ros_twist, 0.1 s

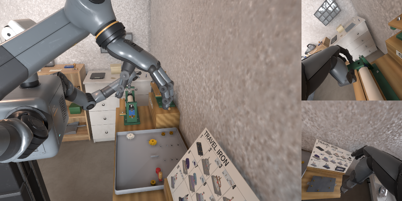R 413 -331 589, 0 0 -100, 91 -42 0, 96, tips 17 -13 122, 29 106 123, 6 107 125, -18 107 121. L 481 637 217, 0 3 -100, 0 -100 -3, 8, tips 17 -29 107, 25 -62 109, 6 -45 64, -13 -42 57. Base. Camera 340 -730 775, 20 88 -44, 97 -22 1

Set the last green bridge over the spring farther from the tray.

right_twist: {linear: {x: 0.000, y: 0.000, z: 0.000}, angular: {x: 0.00, y: 0.00, z: 0.00}}
right_gripper: {position: 0.096}
right_thumb: {thumb_x: 0.000, thumb_y: 0.000, thumb_z: 0.000}
right_index: {index_x: 0.000, index_y: 0.000, index_z: 0.000}
right_middle: {middle_x: 0.000, middle_y: 0.000, middle_z: 0.000}
right_ring: {ring_x: 0.000, ring_y: 0.000, ring_z: 0.000}
left_twist: {linear: {x: 0.019, y: 0.152, z: -0.039}, angular: {x: 0.04, y: 0.00, z: 0.32}}
left_gripper: {position: 0.000}
left_thumb: {thumb_x: 0.000, thumb_y: 0.000, thumb_z: 0.000}
left_index: {index_x: 0.000, index_y: 0.000, index_z: 0.000}
left_middle: {middle_x: 0.000, middle_y: 0.000, middle_z: 0.000}
left_ring: {ring_x: 0.000, ring_y: 0.000, ring_z: 0.000}
cmd_vel: {linear: {x: 0.000, y: 0.000}, angular: {z: 0.00}}
